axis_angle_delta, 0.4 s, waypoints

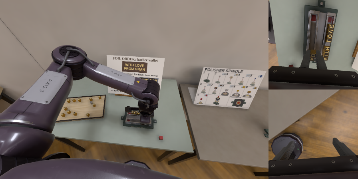R 223 -640 86, 0 0 -100, -39 -92 0, 110. L 401 9 87, 14 2 -99, 99 9 14, 16. Base. Head 11 49. Camera 131 13 655, 64 13 -75, 20 -98 0

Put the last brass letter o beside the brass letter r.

right position: 0.0 0.0 0.0
left position: 0.0 0.0 -1.3; gripper: 0.0
base: 0.0 0.0 0.0
head: -0.2 0.0
